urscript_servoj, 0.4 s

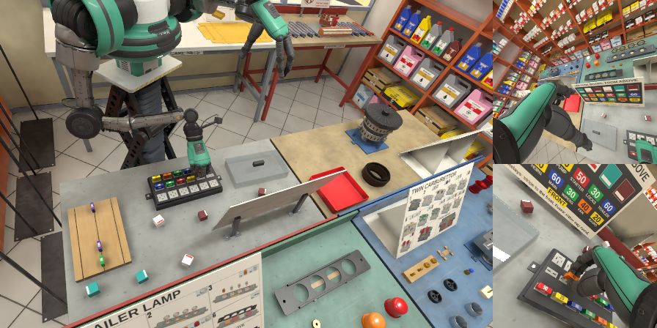R joints 1 21 -39 113 -19 -90 74, 375 -136 77, -1 -1 -100, 83 -55 0, 4, tips 15 35 124, 23 55 125, 6 54 125, -10 42 56, -22 42 51. L joints 97 0 -59 76 52 -108 61, 490 -84 555, 0 0 -100, -100 0 0, 96, tips 15 12 123, 21 -106 124, 4 -106 125, -13 -107 122, -28 -104 102. Torso joints 441. Base. Camera 710 -684 871, -20 64 -74, 86 48 19
servoj([0.0157, 0.3701, -0.6832, 1.9663, -0.3340, -1.5759, 1.2877]) # right
rq_move(244) # right
set_thumb([0.015, 0.035, 0.124]) # right
set_index([0.023, 0.055, 0.125]) # right
set_middle([0.006, 0.054, 0.125]) # right
set_ring([-0.010, 0.042, 0.056]) # right
set_little([-0.022, 0.042, 0.051]) # right
servoj([1.6931, 0.0047, -1.0282, 1.3334, 0.8990, -1.8904, 1.0678]) # left
rq_move(0) # left
set_thumb([0.015, 0.012, 0.123]) # left
set_index([0.021, -0.106, 0.124]) # left
set_middle([0.004, -0.106, 0.125]) # left
set_ring([-0.013, -0.107, 0.122]) # left
set_little([-0.028, -0.104, 0.102]) # left
set_torso([0.441])
set_base([0.000, 0.000, 0.0000])

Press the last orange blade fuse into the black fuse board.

servoj([0.0111, 0.3728, -0.6853, 1.9541, -0.3339, -1.5529, 1.2916]) # right
rq_move(255) # right
set_thumb([0.016, 0.051, 0.118]) # right
set_index([0.022, 0.048, 0.122]) # right
set_middle([0.005, 0.045, 0.121]) # right
set_ring([-0.011, 0.042, 0.056]) # right
set_base([0.000, 0.000, 0.0001])
